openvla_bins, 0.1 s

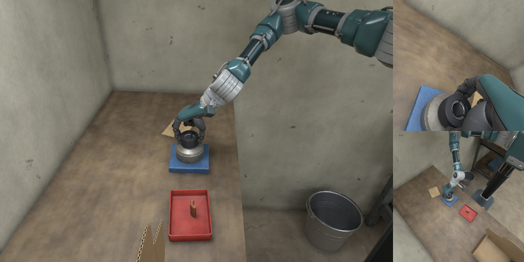R -21 22 882, 0 81 59, -95 -19 26, 51, tips 14 15 124, 24 81 125, 6 80 125, -10 40 63, -21 39 57. Base. Camera 1486, 1 -81 -59

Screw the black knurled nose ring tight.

128 128 128 129 141 138 96 128 128 128 128 127 128 128 127 128 128 128 128 128 128 128 128 128 128
